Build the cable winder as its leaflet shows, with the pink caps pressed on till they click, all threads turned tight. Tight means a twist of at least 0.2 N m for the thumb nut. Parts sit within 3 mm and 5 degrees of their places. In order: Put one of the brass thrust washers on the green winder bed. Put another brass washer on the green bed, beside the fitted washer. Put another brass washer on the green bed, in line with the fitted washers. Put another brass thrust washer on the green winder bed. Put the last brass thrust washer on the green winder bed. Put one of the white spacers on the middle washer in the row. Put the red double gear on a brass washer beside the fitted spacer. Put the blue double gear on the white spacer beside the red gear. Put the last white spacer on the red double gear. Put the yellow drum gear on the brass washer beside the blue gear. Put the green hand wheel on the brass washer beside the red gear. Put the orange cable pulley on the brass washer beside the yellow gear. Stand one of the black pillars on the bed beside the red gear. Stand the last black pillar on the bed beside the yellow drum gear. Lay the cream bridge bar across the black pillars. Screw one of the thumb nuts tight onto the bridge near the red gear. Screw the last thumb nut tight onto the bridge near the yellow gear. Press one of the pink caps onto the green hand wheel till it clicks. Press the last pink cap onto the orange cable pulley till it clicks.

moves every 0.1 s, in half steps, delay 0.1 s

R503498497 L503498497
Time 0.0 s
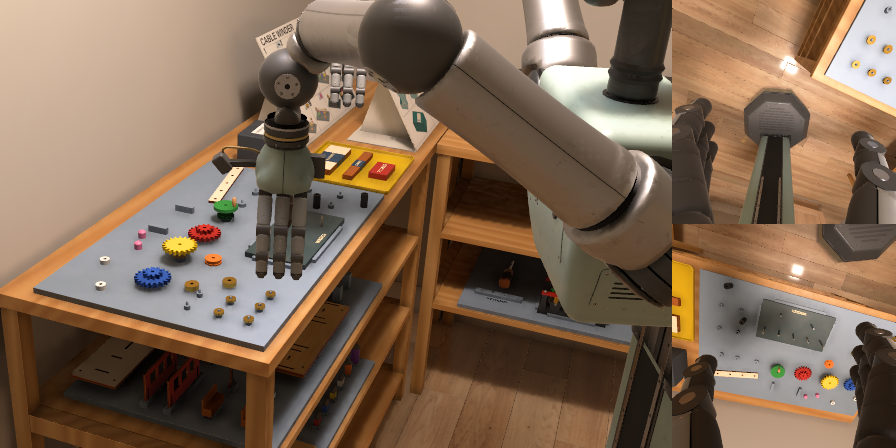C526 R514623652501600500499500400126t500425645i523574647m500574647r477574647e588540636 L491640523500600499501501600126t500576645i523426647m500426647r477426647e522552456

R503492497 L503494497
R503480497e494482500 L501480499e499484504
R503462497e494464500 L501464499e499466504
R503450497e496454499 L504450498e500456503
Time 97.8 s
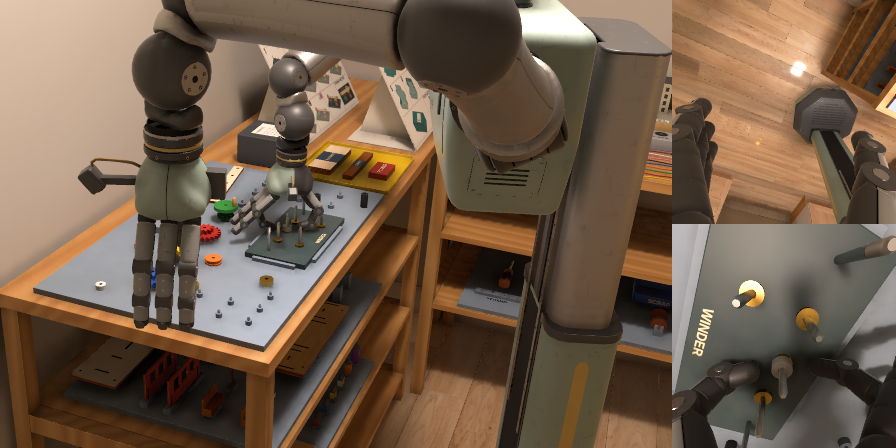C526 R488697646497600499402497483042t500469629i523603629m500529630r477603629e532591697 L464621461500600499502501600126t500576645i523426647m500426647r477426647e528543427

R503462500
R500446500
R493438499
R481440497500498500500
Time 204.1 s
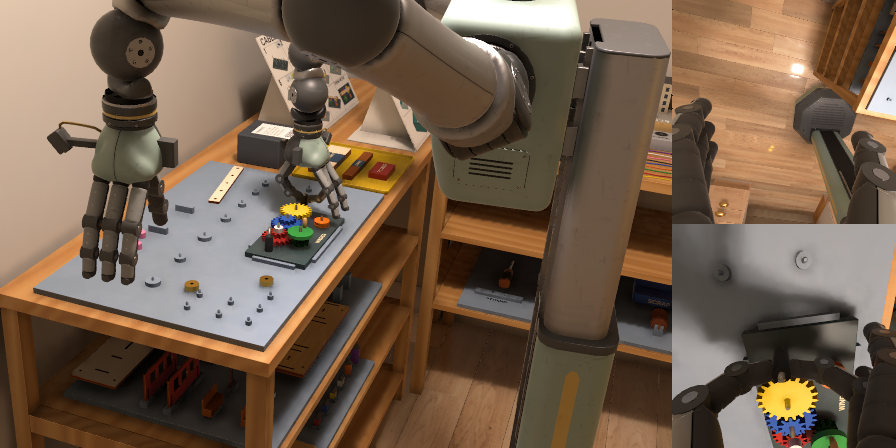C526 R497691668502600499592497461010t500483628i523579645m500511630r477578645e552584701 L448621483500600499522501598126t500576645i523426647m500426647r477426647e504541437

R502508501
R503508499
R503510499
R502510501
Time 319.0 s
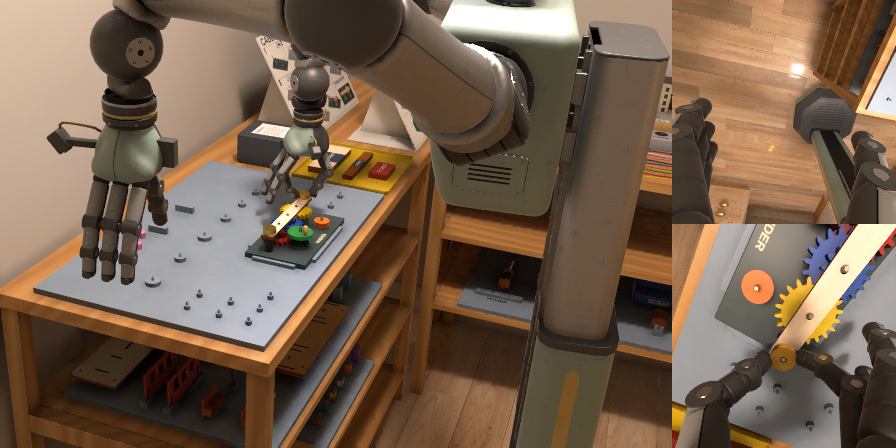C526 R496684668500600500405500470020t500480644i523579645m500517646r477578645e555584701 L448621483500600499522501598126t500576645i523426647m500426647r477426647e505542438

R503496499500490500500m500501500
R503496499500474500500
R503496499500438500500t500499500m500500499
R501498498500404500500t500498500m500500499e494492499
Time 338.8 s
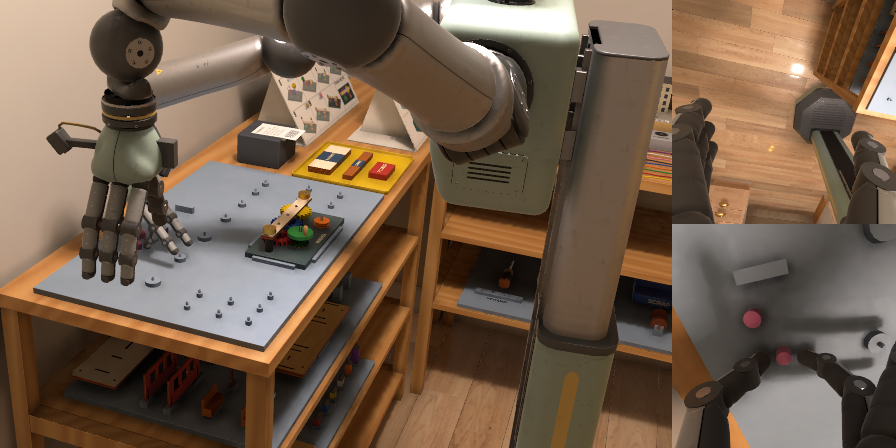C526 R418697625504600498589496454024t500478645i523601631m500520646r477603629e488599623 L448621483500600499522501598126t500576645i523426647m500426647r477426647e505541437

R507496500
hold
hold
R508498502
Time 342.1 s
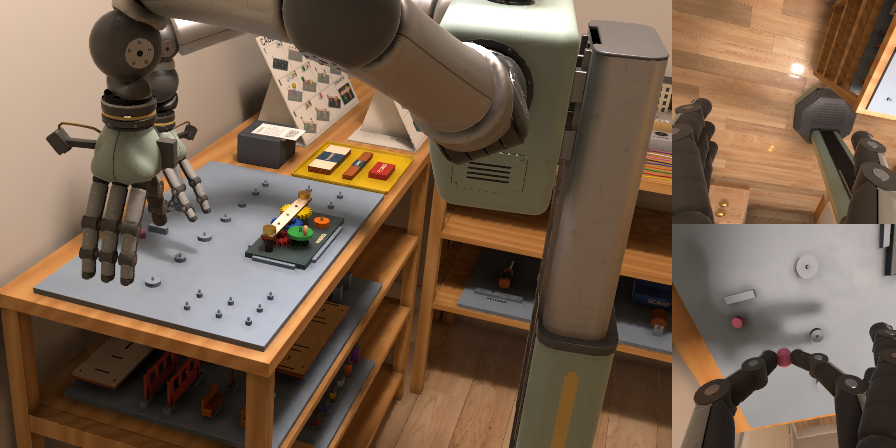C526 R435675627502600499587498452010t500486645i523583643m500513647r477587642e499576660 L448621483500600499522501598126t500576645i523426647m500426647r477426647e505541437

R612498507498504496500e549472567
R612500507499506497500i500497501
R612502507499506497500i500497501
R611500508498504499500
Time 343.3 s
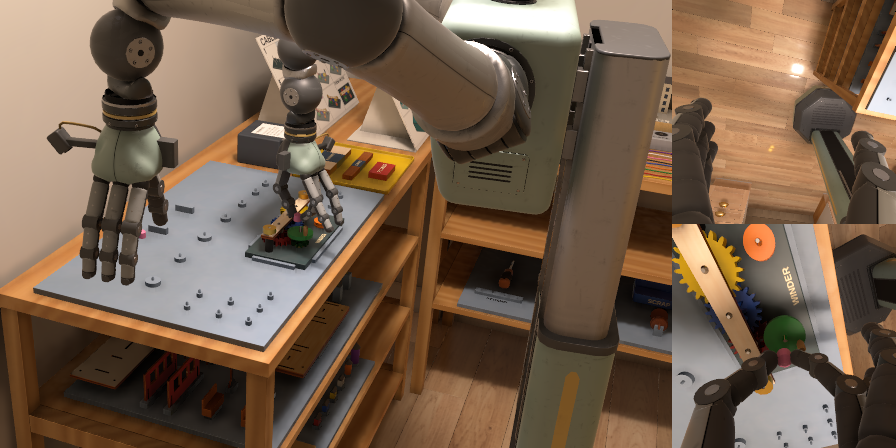C526 R495680631502600498582497443010t500486645i523578645m500513647r477587641e528577690 L448621483500600499522501598126t500576645i523426647m500426647r477426647e505541437

hold
hold
hold
R503500499500502500500
R502500501
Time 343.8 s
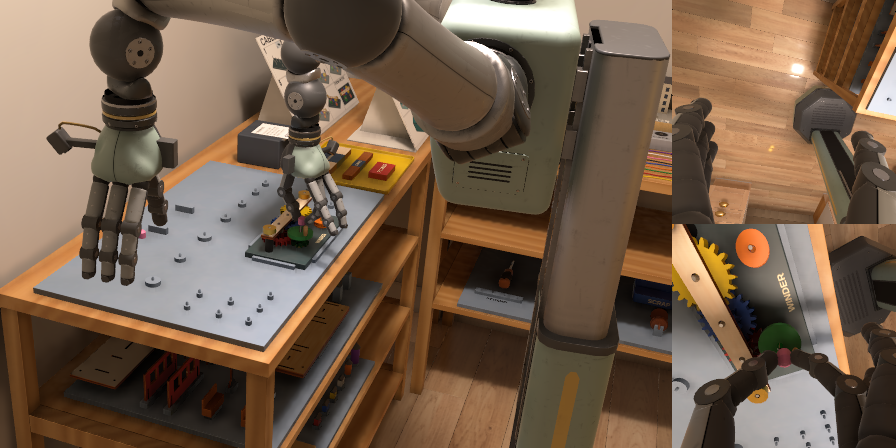C526 R496681631503600498582497443010t500486645i523578645m500513647r477587641e528578690 L448621483500600499522501598126t500576645i523426647m500426647r477426647e505541437

R498500503
R497502505
R500504504
R502506501
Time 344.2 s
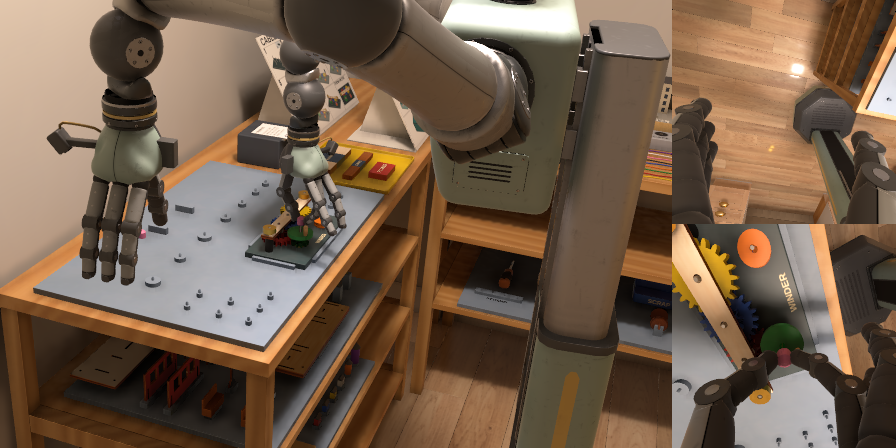C526 R495682632503600498582496443010t500486645i523578645m500513647r477587641e528578690 L448621483500600499522501598126t500576645i523426647m500426647r477426647e505541437

R502506501
R502504501
R502504501
R503506499t500505498i500501500m500491497
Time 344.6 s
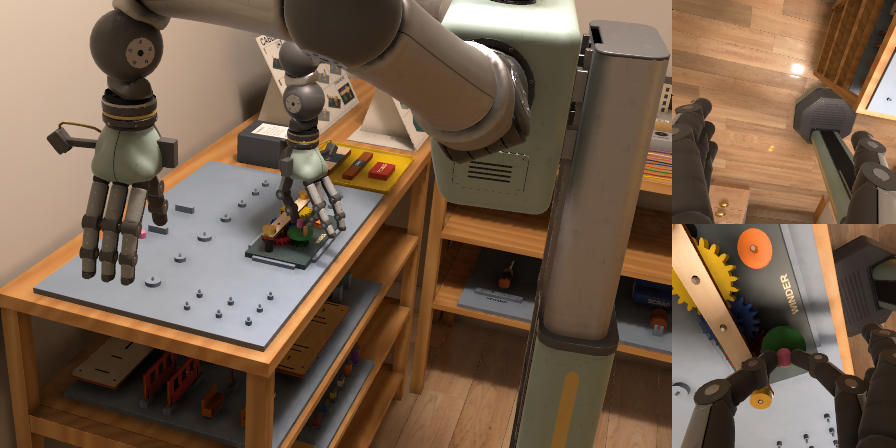C526 R495683632503600498582496443010t500486645i523578645m500513647r477587641e528579690 L448621483500600499522501598126t500576645i523426647m500426647r477426647e505541437

R503508499t500503499i500504498m500494498r500504497
R502508501i500507497r500506496
R502508501i500509496m500494498r500507495
R503508499i500508496r500507495
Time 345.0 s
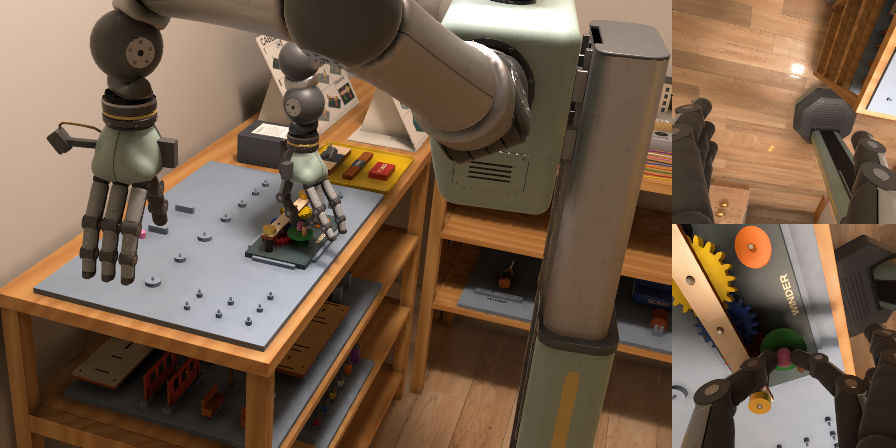C526 R495685632503600498582496443011t500485645i523582643m500513647r477589640e528580690 L448621483500600499522501598126t500576645i523426647m500426647r477426647e505541437

hold
R502498501
hold
hold
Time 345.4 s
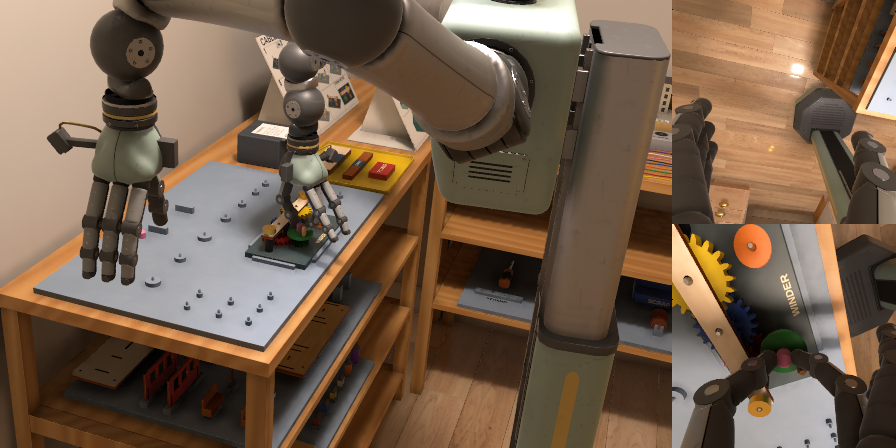C526 R495685632503600498582496443011t500485645i523588640m500513647r477592638e527580690 L448621483500600499522501598126t500576645i523426647m500426647r477426647e505541437

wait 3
Rt500503499m500496499r500501499
Rt500501500m500499500r500501500
Rt500499500m500501500
Rr500501499
R503500499t500498500m500501500
Rm500501500
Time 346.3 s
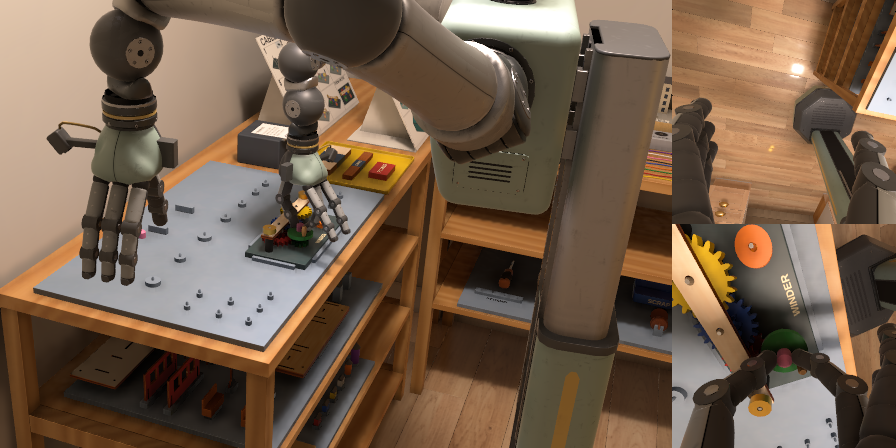C526 R495685632503600498582496443014t500484645i523589640m500515647r477592638e527580690 L448621483500600499522501598126t500576645i523426647m500426647r477426647e505541437

Rt500495500m500504500
hold
Rt500497500
Ri500502499r500501499
Ri500507495r500505496
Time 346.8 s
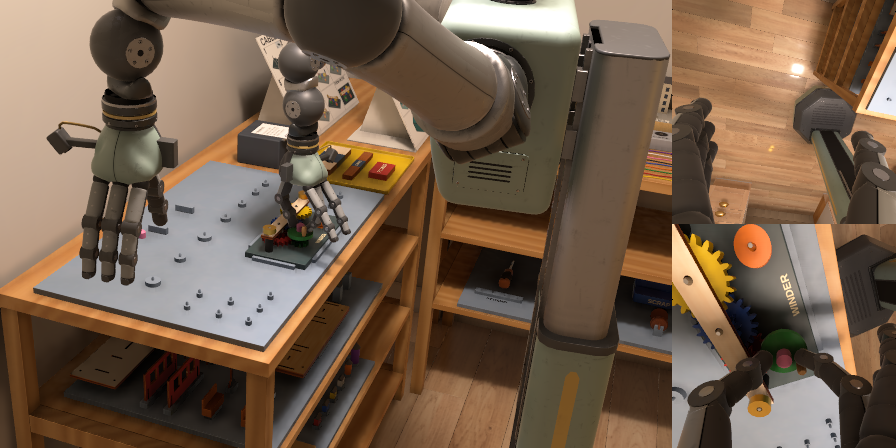C526 R495685632503600498582496443021t500480645i523589639m500519647r477592637e527580690 L448621483500600499522501598126t500576645i523426647m500426647r477426647e505541437

R502494501i500510493r500508494
R502492501i500510492r500508494
R503490499i500508494r500506495
R503490499
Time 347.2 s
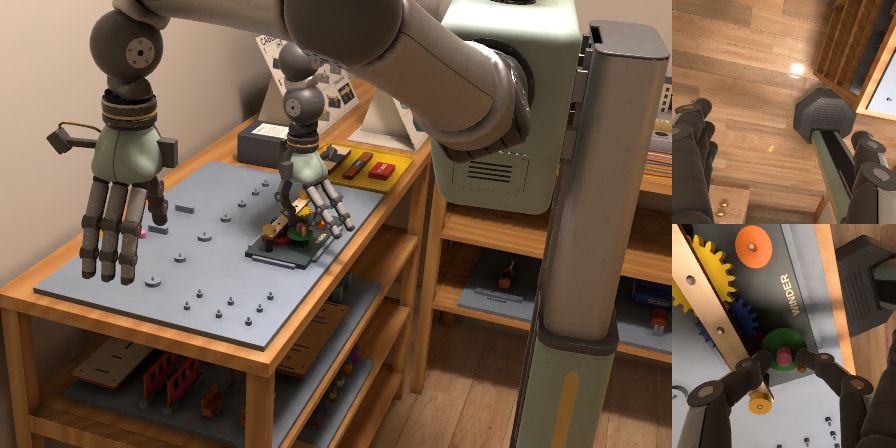C526 R496684632503600498582496443022t500480645i523599632m500519647r477601631e528580690 L448621483500600499522501598126t500576645i523426647m500426647r477426647e505541437

Ri500503497
Rr500502498
R502498501r500503497
hold
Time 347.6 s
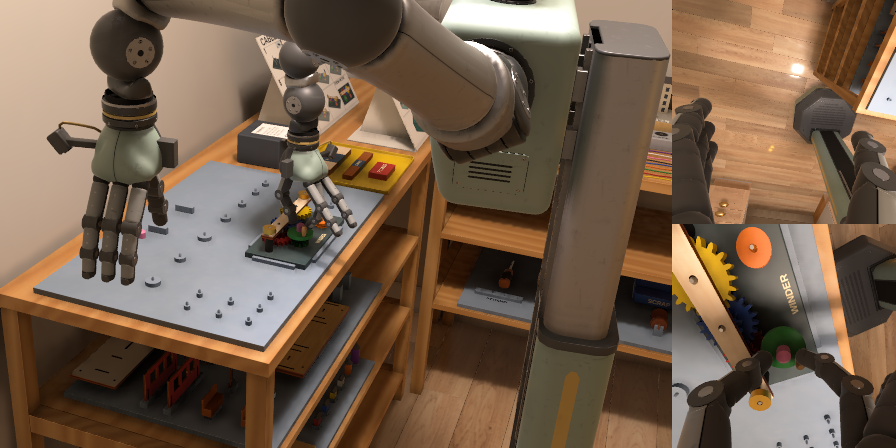C526 R495683632503600498582496443022t500480645i523602629m500519647r477600631e528579690 L448621483500600499522501598126t500576645i523426647m500426647r477426647e505541437

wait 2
R500500500r500504497
R498500499
R498498499r500503498
hold
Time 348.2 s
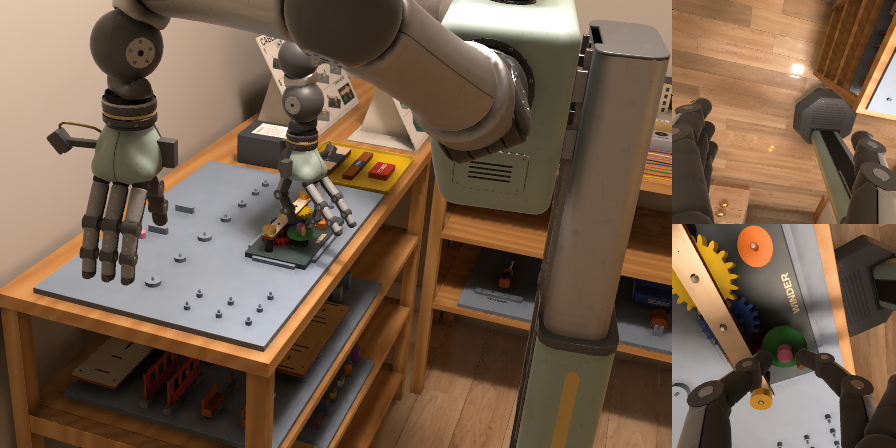C526 R495683632503600498582496443022t500480645i523602629m500519647r477603629e527579690 L448621483500600499522501598126t500576645i523426647m500426647r477426647e505541437

hold
Rr500499501
Rt500505500m500495500
Rt500506500m500494500
Rt500506500
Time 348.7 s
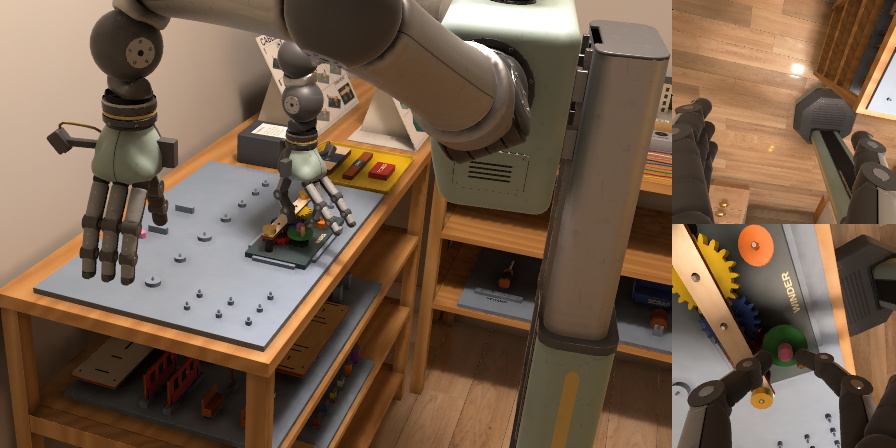C526 R495683632503600498582496443016t500482645i523602629m500516647r477602629e527579690 L448621483500600499522501598126t500576645i523426647m500426647r477426647e505541437

Rt500506499m500494499
Rt500506499m500494499
Rt500506500m500499500
R502500501t500505500
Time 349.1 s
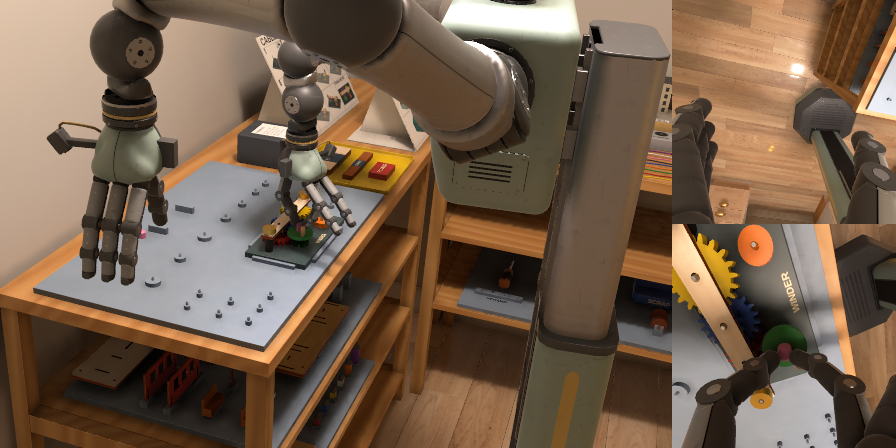C526 R495683632503600498582496443007t500488645i523602629m500512647r477602629e527579690 L448621483500600499522501598126t500576645i523426647m500426647r477426647e505541437

Rt500501500m500497499
Rt500504498i500498502m500489496r500499501
Rt500504497m500487495r500498502
R503502499t500505498i500497503m500488496
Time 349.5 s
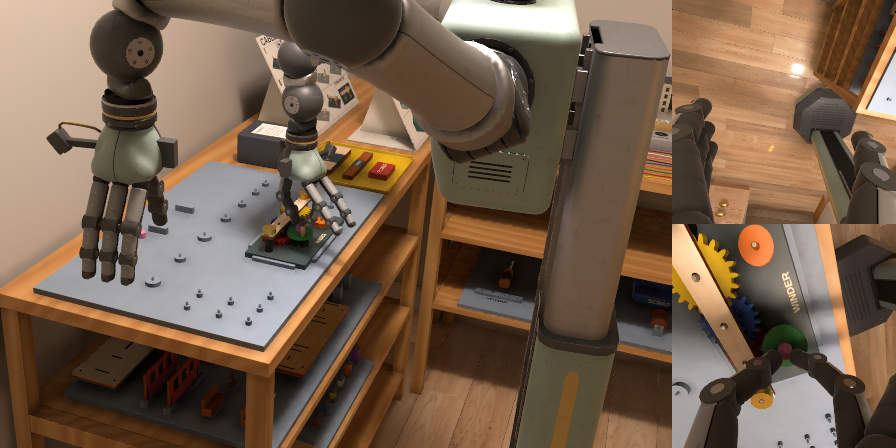C526 R495683632503600498582496443004t500490645i523602630m500511647r477602630e527579690 L448621483500600499522501598126t500576645i523426647m500426647r477426647e505541437

R502508501t500504498i500496503m500492497r500498502
R501514503i500496503
R501518503
R503522502r500499501
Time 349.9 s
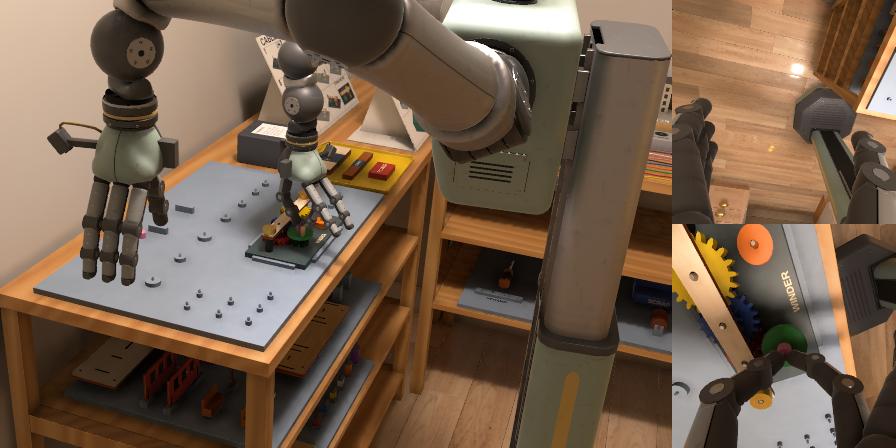C526 R495684632502600498582497443002t500491644i523597633m500510646r477600631e527579690 L448621483500600500522501598126t500576645i523426647m500426647r477426647e505541437

R502526504
R504526505
hold
hold
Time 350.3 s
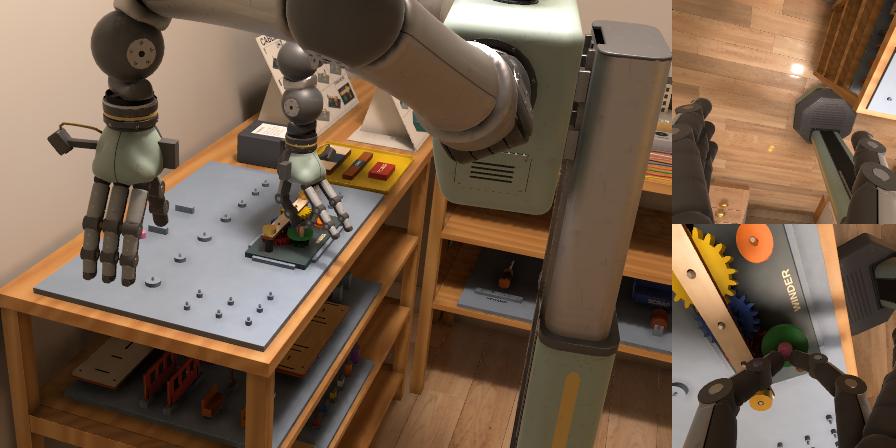C526 R495685631502600497582497443003t500491643i523597633m500512645r477600632e527580690 L448621483499600500522501598126t500576645i523426647m500426647r477426647e505541438

R504528505
R504532505
R506534506
R506538506
R506538506501500498500
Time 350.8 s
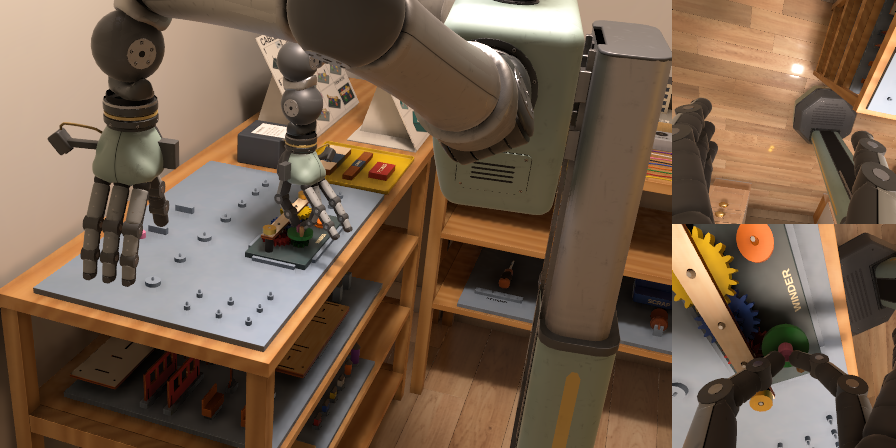C526 R494685631502600497582497443003t500492642i523597633m500512644r477600632e527580690 L448621483499600500522500598126t500576645i523426647m500426647r477426647e505541438

hold
hold
R507524504t500501501m500494500
R507512504t500499500m500499500
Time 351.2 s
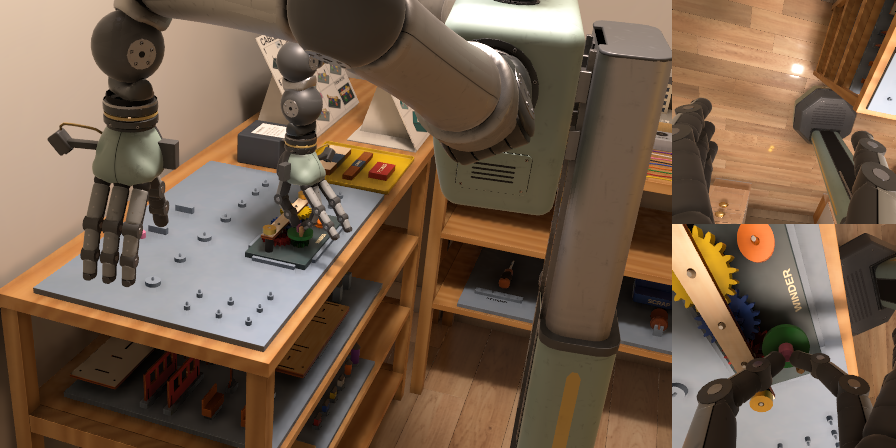C526 R494685631502600498582497443003t500492642i523597633m500513644r477599632e527580690 L448621483499600500522501598126t500576645i523426647m500426647r477426647e505541438

R507504504m500501500
R507496504t500499500
R506494501t500499500m500501500
Rt500498500m500501500
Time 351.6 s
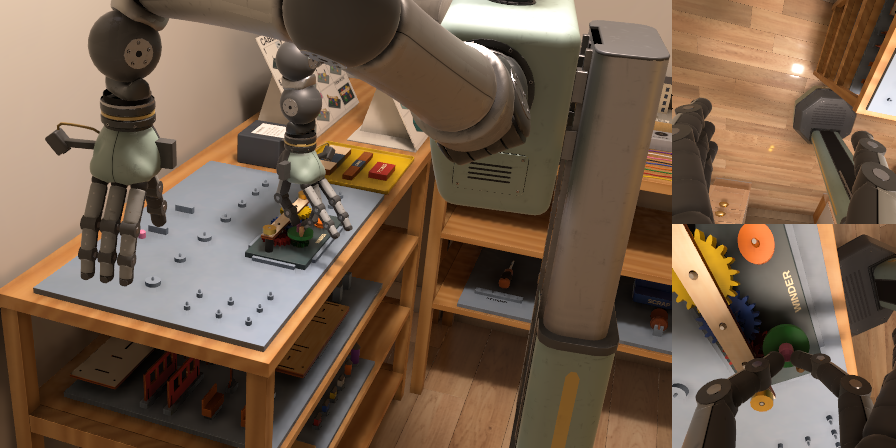C526 R495684632503600498582496443005t500491642i523597633m500514644r477599632e527580690 L447621483500600499522501598126t500576645i523426647m500426647r477426647e505541437

R503502499t500497500m500502500
R502506501
R502508501t500496501i500501499r500501500
R502508501t500496501m500499501
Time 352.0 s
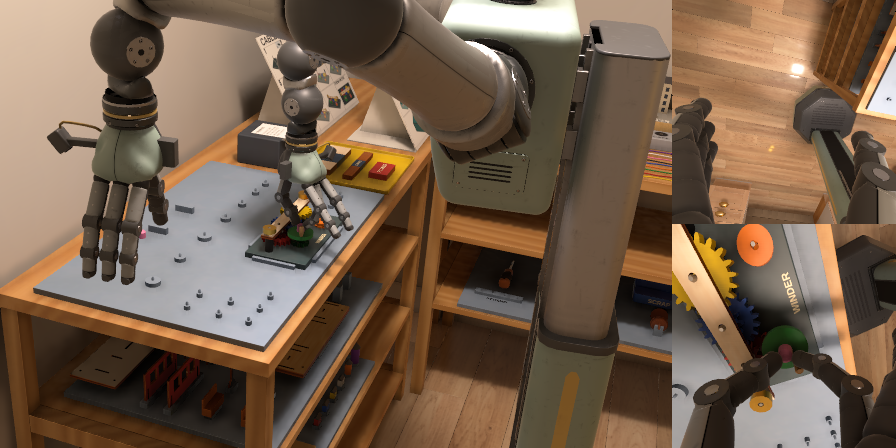C526 R495685632503600498582496443009t500489642i523597633m500515644r477599632e527580690 L448621483500600499522501598126t500576645i523426647m500426647r477426647e505541437

hold
hold
Rt500499500
Rm500498499
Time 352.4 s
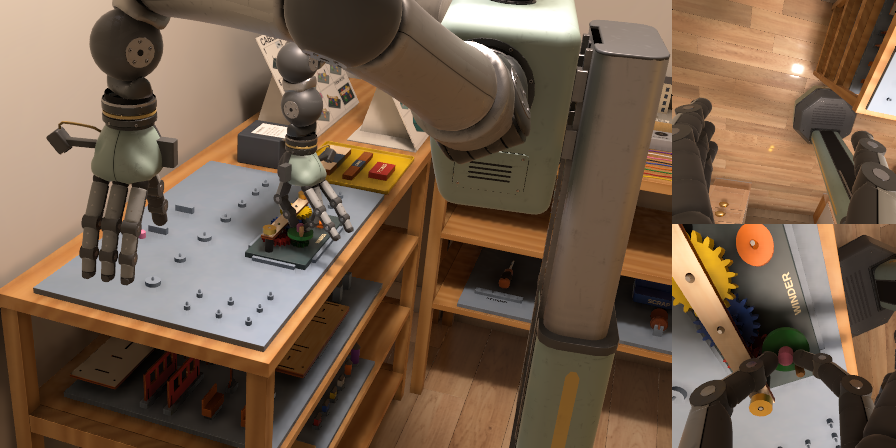C526 R495686632503600498582496443013t500485643i523598633m500516646r477599632e527581690 L448621483500600499522501598126t500576645i523426647m500426647r477426647e505541437

hold
hold
Rt500501500
Rt500499502i500505496m500503501r500503497
Rt500501502
